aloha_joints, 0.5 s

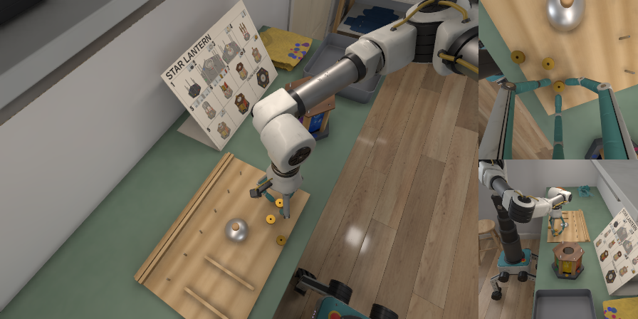R joints 70 57 -89 115 -108 80 -66, 398 -197 27, -1 0 -100, 58 -82 0, 35, tips 0 -25 199, 21 12 199, -21 12 199. Torso joints 371. Base. Camera 312 67 706, 33 -41 -85, -86 -51 -8
[1.219, 0.999, -1.548, 1.999, -1.884, 1.395, -1.159, 0.20, 0.000, -0.025, 0.199, 0.021, 0.012, 0.199, -0.021, 0.012, 0.199, 0.371, 0.000, 0.000, 0.000]

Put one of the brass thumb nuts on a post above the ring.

[1.208, 0.996, -1.552, 1.992, -1.895, 1.383, -1.159, 0.16, 0.000, -0.020, 0.199, 0.017, 0.010, 0.199, -0.018, 0.010, 0.199, 0.371, 0.000, 0.000, 0.000]
